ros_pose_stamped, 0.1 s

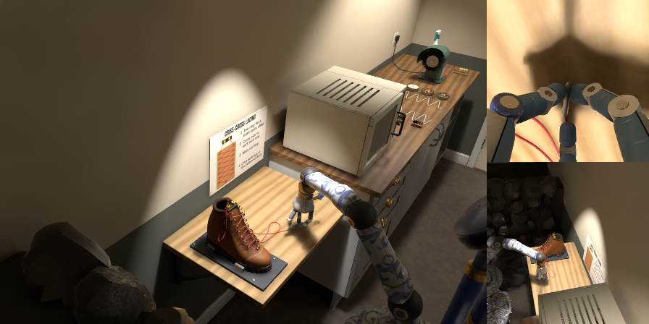R 535 -243 841, 5 -3 -100, -51 86 -5, 25, tips 0 -11 147, 8 5 147, -35 20 147. Base. Camera 128 1117 2038, 38 -75 -54, -88 -48 5
pose: {position: {x: 0.5353, y: -0.2425, z: 0.8413}, orientation: {x: -0.266, y: 0.964, z: -0.021, w: 0.022}}
gripper: {position: 0.0247}
thumb: {thumb_x: 0.0000, thumb_y: -0.0108, thumb_z: 0.1471}
index: {index_x: 0.0078, index_y: 0.0055, index_z: 0.1473}
middle: {middle_x: -0.0353, middle_y: 0.0203, middle_z: 0.1466}
base: {forward: 0.0000, left: 0.0000, turn_left: 0.000}

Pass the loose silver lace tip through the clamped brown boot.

pose: {position: {x: 0.5346, y: -0.2455, z: 0.8366}, orientation: {x: -0.276, y: 0.961, z: -0.012, w: 0.023}}
gripper: {position: 0.0100}
thumb: {thumb_x: 0.0000, thumb_y: -0.0091, thumb_z: 0.1466}
index: {index_x: 0.0041, index_y: 0.0018, index_z: 0.1449}
middle: {middle_x: -0.0356, middle_y: 0.0204, middle_z: 0.1466}
base: {forward: 0.0000, left: -0.0001, turn_left: 0.000}
